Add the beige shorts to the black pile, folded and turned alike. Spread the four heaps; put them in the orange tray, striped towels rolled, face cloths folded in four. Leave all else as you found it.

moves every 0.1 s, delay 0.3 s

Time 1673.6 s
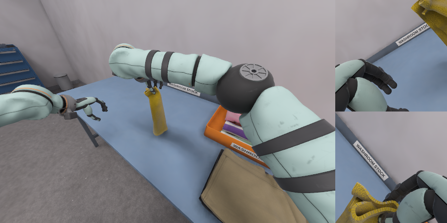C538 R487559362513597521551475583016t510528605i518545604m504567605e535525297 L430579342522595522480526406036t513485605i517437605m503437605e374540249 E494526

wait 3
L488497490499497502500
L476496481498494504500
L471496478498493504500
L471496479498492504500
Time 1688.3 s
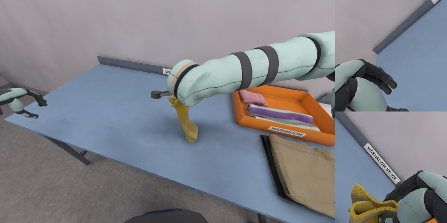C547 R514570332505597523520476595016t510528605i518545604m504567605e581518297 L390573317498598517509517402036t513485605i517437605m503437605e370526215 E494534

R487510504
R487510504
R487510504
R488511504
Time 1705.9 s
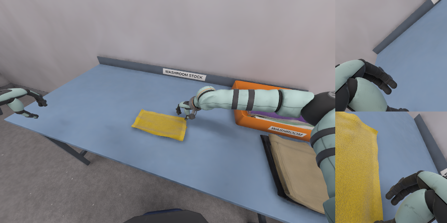C547 R521614348501600499435501576038t513514604i518564605m504564605e598548296 L390573317498598517509517402036t513485605i517437605m503437605e370526215 E494534

R500501500499484500500
R500501500499483499500
R499501500500483499500
R498501501500483500500
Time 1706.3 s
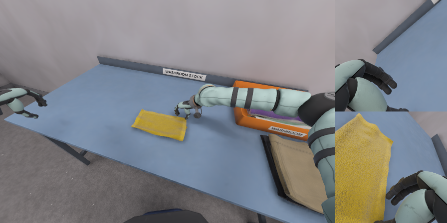C547 R521615349502600499418502557038t513514604i518564605m504564605e597549296 L390573317498598517509517402036t513485605i517437605m503437605e370526215 E494534

R499502501500484500500
R500509499500490500500
R500514499
R501510499
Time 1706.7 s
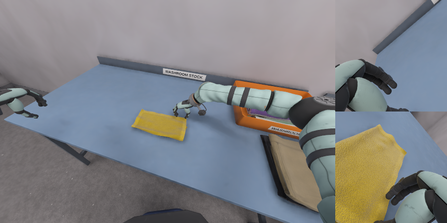C547 R520615349503600499407503537038t513514604i518564605m504564605e595553297 L390573317498598517509517402036t513485605i517437605m503437605e370526215 E494534

hold
hold
hold
R500501499
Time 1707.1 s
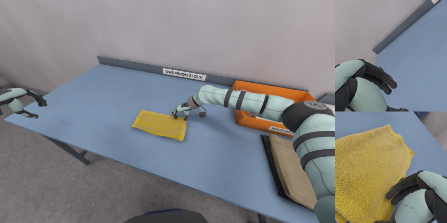C547 R520620350503600499404503529038t513514604i518564605m504564605e594558298 L390573317498598517509517402036t513485605i517437605m503437605e370526215 E494534

R500504499
R501504499
R501503499
R500502499
Ri500500501m500500501
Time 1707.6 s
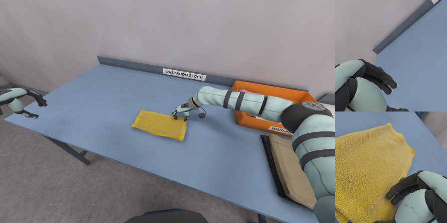C547 R520622350503600499404503529038t513514604i518564605m504564605e594558298 L390573317498598517509517402036t513485605i517437605m503437605e370526215 E494534

R501501499i500500501
hold
Rt500503500i500498500m500498500
Rt500509500i500492500m500492500
Rt500512500i500488500m500488500
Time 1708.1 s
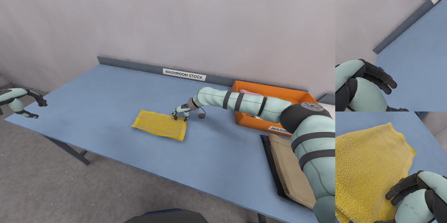C547 R520622350503600499404503529037t512514604i518564605m504564605e594559298 L390573317498598517509517402036t513485605i517437605m503437605e370526216 E494534

Rt500511500i500488500m500489500
Rt500510500m500490500
Rt501513496i500491497m500496499
Rt503528488i499481492m500491496
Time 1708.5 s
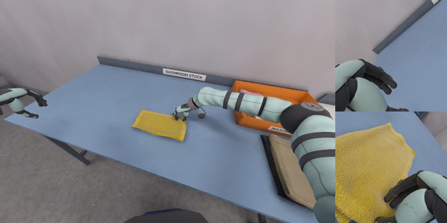C547 R520622350503600499404503529021t512522604i518556606m504556605e594559298 L390573317499598517509517402036t513485605i517437605m503437605e370526216 E494534

Rt506537479i498474487m500487493
Rt506533481
Rt506529483i498480490m501490496
Rt505528484i498480490
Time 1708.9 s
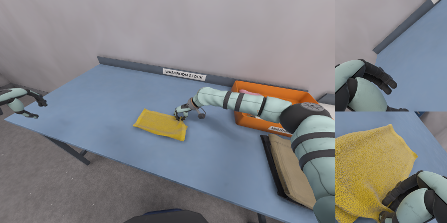C547 R520623350503600499404503529002t512533602i518547604m503549604e594559298 L390573317498598517509517402036t513485605i517437605m503437605e370526216 E494534

Rt505527486i498481491
Rt504524488i498483492m500492497
Rt503521490i498485493
Rt503518493i499487495m500494498
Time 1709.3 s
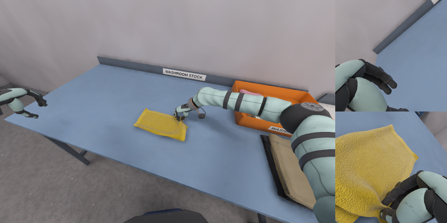C547 R520623350503600499404503529001t512534603i518547604m504547604e594559298 L390573317498598517509517402036t513485605i517437605m503437605e370526215 E494534

Rt503514495i499489496m501495499
Rt502512496i499491497m501496499
Rt502510497i499492498
Rt501507498i499494498m500497499
Rt501505499i499495499m500498500
Rt501504499i499496499
Rt501503499i499497499m500499500
Rt501503499
Rt501502500
Ri500498500
Rt501502500
hold
R501501499
R501498498
R500494498
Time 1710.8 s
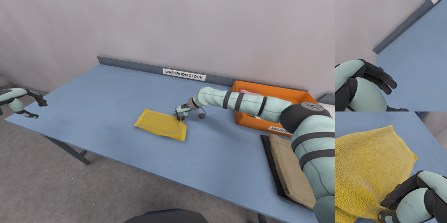C547 R520622350503600499404503529004t512530605i518546606m503547605e594559298 L390573317498598517509517402036t513485605i517437605m503437605e370526216 E494534

R500491498
R500489498
R500488496
R499488494e500491501
R499488494
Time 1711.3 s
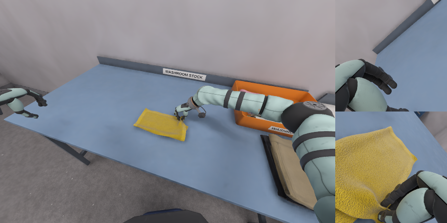C547 R520620349503600499404503529004t512530605i518546606m503547605e594558298 L390573317498598517509517402036t513485605i517437605m503437605e370526215 E494534

R499488494
R499488495
R498488494
R498488493
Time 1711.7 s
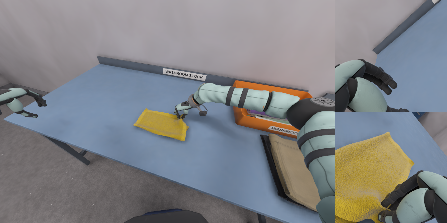C547 R519616347503600499404503529004t512530605i518546606m503547605e595554298 L390573317498598517509517402036t513485605i517437605m503437605e370526215 E494534

R498489492t501502500
R499490492
R499490492
R498489492
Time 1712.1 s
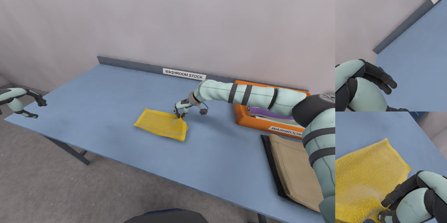C547 R518611345503600499404503529004t512530605i518546606m503547605e596551297 L390573317498598517509517402036t513485605i517437605m503437605e370526215 E494534

R498490492t501503499m500498500
R499493495
hold
hold
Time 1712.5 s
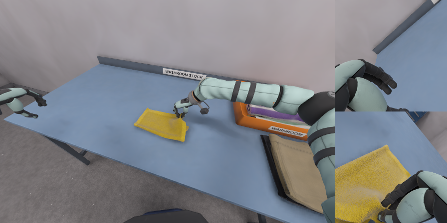C547 R517607342503600499404503529004t512530605i518547606m503547605e597548296 L390573317498598517509517402036t513485605i517437605m503437605e370526215 E494534

hold
R500498494500501500500
R498497489500502500500
R497496488500503500500
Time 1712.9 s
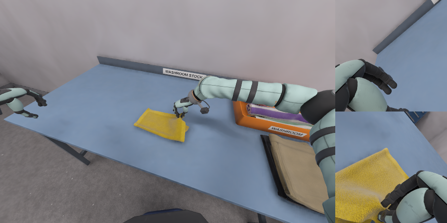C547 R517605341503600499404503529004t512530605i518547606m503546606e597547296 L390573317498598517509517402036t513485605i517437605m503437605e370526215 E494534

R497496488500503500500
R498497488500503500500
R498498489499503500500
R498500490499503500500
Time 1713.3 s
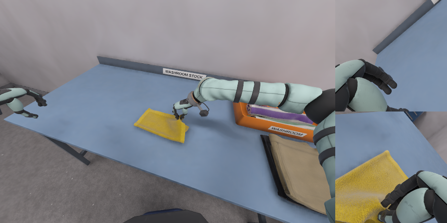C547 R515605337503600499405503532004t512530605i518547606m503546606e598546295 L390573317498598517509517402036t513485605i517437605m503437605e370526215 E494534

R498502490500503500500
R498504491500503500500
R498504491500503501500
R498504491500503501500e500498500
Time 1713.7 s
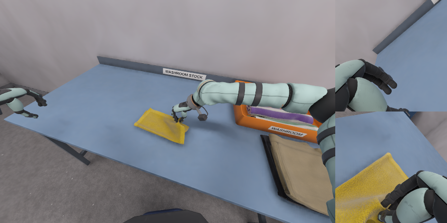C547 R514605333503600498407504537004t512530605i518547606m503546606e599544295 L390573317498598517509517402036t513485605i517437605m503437605e370526215 E494534

R498505492500503500500
R500506495
R502507500500501500500
R503508502500502500500
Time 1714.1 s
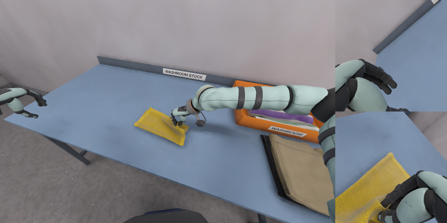C547 R513607329503600498409503541004t512530605i518547606m503546606e599544295 L390573317498598517509517402036t513485605i517437605m503437605e370526215 E494534

R503508503
R502508502500502500500
R502508502
R504506505
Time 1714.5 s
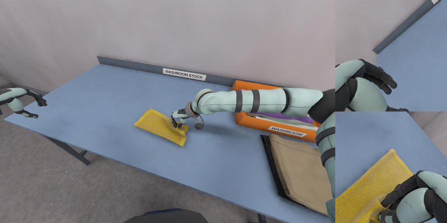C547 R513611329503600498410503543004t512530605i518546606m503546606e599545295 L390573317498598517509517402036t513485605i517437605m503437605e370526215 E494534

R504504507501500500500
R504504506
R504504506
R504504507
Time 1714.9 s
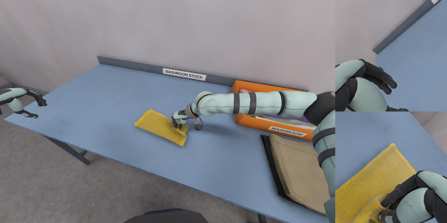C547 R515615332503600498411504545004t512530605i518546606m503546606e599547295 L390573317498598517509517402036t513485605i517437605m503437605e370526215 E494534

R504504507
R504503507
R504503506
R503502503
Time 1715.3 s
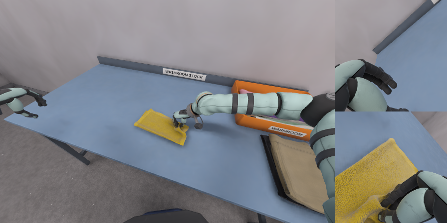C547 R516617335503600498411503545004t512530605i518546606m503546606e599549296 L390573317498598517509517402036t513485605i517437605m503437605e370526215 E494534

hold
hold
hold
R499499499
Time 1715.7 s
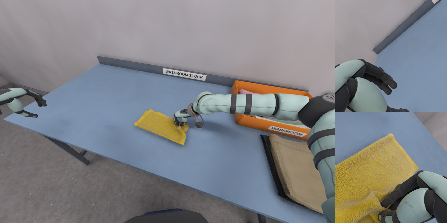C547 R517619337503600499411503545004t512530605i518546606m503546606e598551296 L390573317498598517509517402036t513485605i517437605m503437605e370526215 E494534

R498500499
R497500498
R497500498
hold
R500499499
hold
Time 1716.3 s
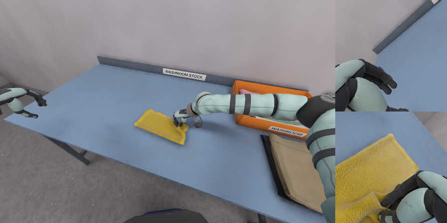C547 R516619337503600498411503545004t512530605i518546606m503546606e598551296 L390573317498598517509517402036t513485605i517437605m503437605e370526215 E494534

hold
Rt501502500i500499500m500500499
Rt501495500i500506500m500507500
Rt501485500i500516500m500517500
Rt501481500i500518499
Ri500516499m500515499
hold
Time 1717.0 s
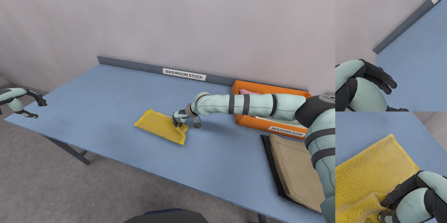C547 R516619337503600499411503545008t512529605i518549606m503549605e597551296 L390573317498598517509517402036t513485605i517437605m503437605e370526215 E494534

Ri500505500m500505500
hold
hold
hold
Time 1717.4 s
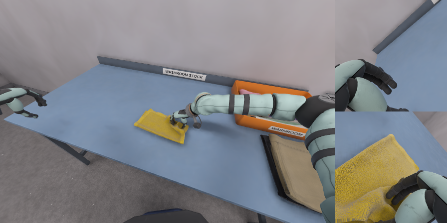C547 R516619337503600499411503545042t513512605i518566605m503566605e597551296 L390573317498598517509517402036t513485605i517437605m503437605e370526215 E494534

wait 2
R500497499
hold
R501496499
R501495499
R501493499
R501490499
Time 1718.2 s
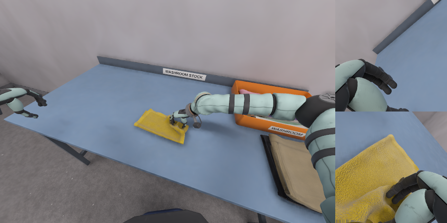C547 R515619337503600499411503545044t513511605i518568605m503568606e597551296 L390573317498598517509517402036t513485605i517437605m503437605e370526215 E494534

R500485498
R500478497
R502473494
R507472490
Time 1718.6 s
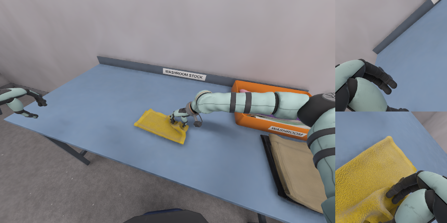C547 R516617337503600499411503545044t513511605i518568606m503568606e598549296 L390573317498598517509517402036t513485605i517437605m503437605e370526215 E494534

R512473487
R513474486
R511478488
R506488494
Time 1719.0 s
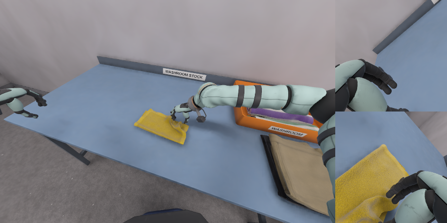C547 R517606335503600499411503545045t513511605i518568606m503568606e600543294 L390573317499598517509517402036t513485605i517437605m503437605e370526215 E494534

R502496498
hold
hold
hold
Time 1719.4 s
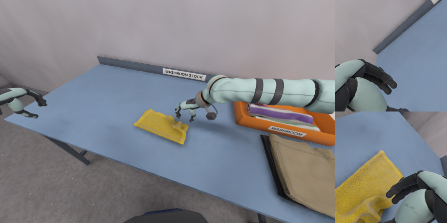C547 R521598331503600499411503545045t513511605i518568606m503568606e605539290 L389573317498598517509517402036t513485605i517437605m503437605e370526215 E494534

R499506502500499501500t500503500i500498500m500498500
R497513506500498501500t500506500i500495500m500495500
R497516508501497501500i500495500m500495500
R496516509501497502500t500502500i500499500m500499500e494510506
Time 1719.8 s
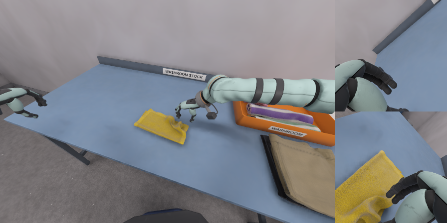C547 R521598331503600499411503545045t513511605i518568606m503568606e605538289 L390573317498598517509517402036t513485605i517437605m503437605e370526215 E494534

R497515508501497502500t500509498i500494499m500497499
R497515507501497501500t500501500i500499500m500499500
R498514505t500507498i500495499m500497499
R499513503t500497500i500501500m500499500
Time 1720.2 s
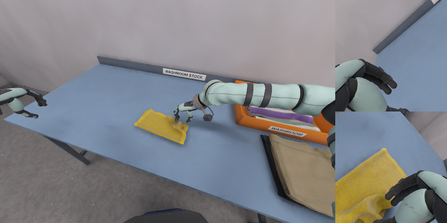C547 R519605334501600499409501541035t513516605i518563606m503563606e603543292 L390573317498598517509517402036t513485605i517437605m503437605e370526215 E494534

R500512502t500498500
R499512501
R500515500
R501515499
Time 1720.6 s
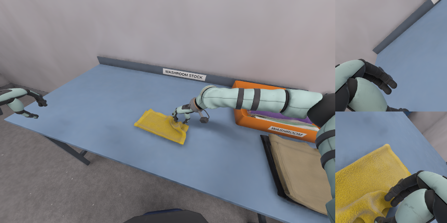C547 R518612337500600499408500539027t513521604i518560605m503561605e601548294 L390573317498598517509517402036t513485605i517437605m503437605e370526215 E494534

R501509499
hold
hold
hold
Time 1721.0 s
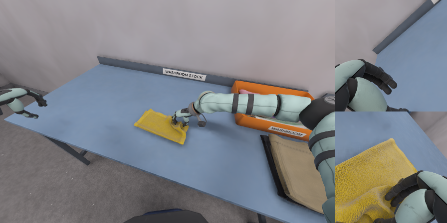C547 R518619338500600500408500539031t513518604i518562605m503561605e599552295 L390573317498598517509517402036t513485605i517437605m503437605e370526215 E494534

Rt500505500i500495500m500495500
Rt500511500i500490500m500489500
Rt500511500i500489500m500488500
Rt500503500i500498500m500499500
Rt501516495i499490497m501495498
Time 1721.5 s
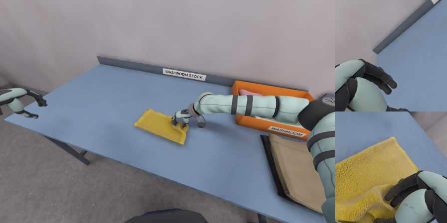C547 R518620338500600500408500539028t513519604i518560605m503559605e599553295 L390573317498598517509517402036t513485605i517437605m503437605e370526215 E494534

Rt503529487i499481492m501491496
Rt505535480i499476488m501486494
Rt504529483i499480490
Rt504527485i498481491m500490496
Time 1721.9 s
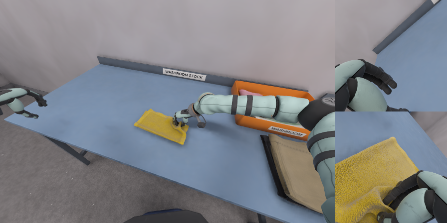C547 R518620338500600500408500539006t513532603i517550604m504551604e599553295 L390573317498598517509517402036t513485605i517437605m503437605e370526215 E494534

Rt503524486i499482492m500491496
Rt503522489i499483493m500491497
Rt502519491i499485494m500492497
Rt501516493i498488495m500493497
Rt500513495i497490496m500495498
Rt499509497i498493498m500497499
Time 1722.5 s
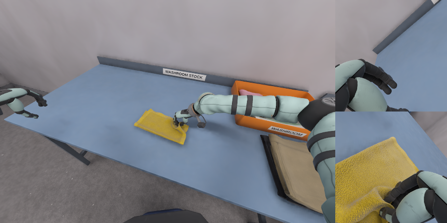C547 R518620338500600500408500539002t514534603i519548604m504549604e599553295 L390573317498598517509517402036t513485605i517437605m503437605e370526215 E494534

Rt500506498i499494498
Rt500505499i500495499m500498500
Rt499503499i500496499m500499500
Rt499503499i500497499
Rt499502499
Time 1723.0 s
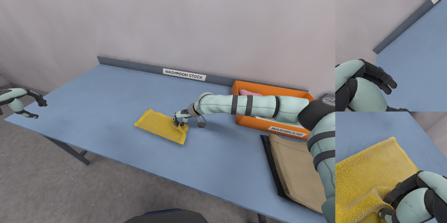C547 R518620338500600500408500539004t514532604i518549605m504548605e599553295 L390573317498598517509517402036t513485605i517437605m503437605e370526215 E494534

Rt499501500i499498500
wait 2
R501495499t499501500i500499499
R502492500
R502490500
R502490500
R502491500
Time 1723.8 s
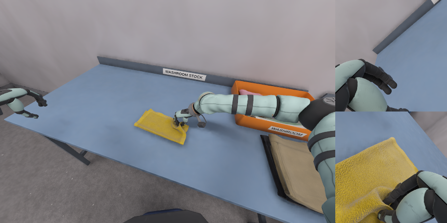C547 R518619338500600500408500539005t513531604i517549605m504548605e600552295 L390573317498598517509517402036t513485605i517437605m503437605e370526215 E494534

R502491500t500501500
R505491501
R507491502
R508492502
